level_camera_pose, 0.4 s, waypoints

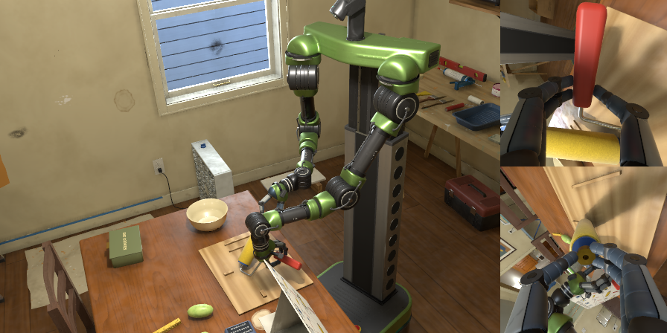R -39 1241 1670, -51 63 -58, 73 68 8, 17, tips 0 -16 143, 12 17 145, -12 18 146. L 7 1307 1499, 48 74 47, -49 67 -56, 23, tips 0 20 144, 12 -20 146, -12 -21 146. Base. Camera 2166, -4 51 86, 100 8 0
R490810668449563442573568508017t500500500i500500500m500500500 L502827625548574547451567444023t500500500i500500500m500500500 B500500500

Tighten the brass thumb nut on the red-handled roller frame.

R490811668448563442578506437002t500525487i500478491m500477491 L502827625548574548451568445009t500473488i500525490m500525488
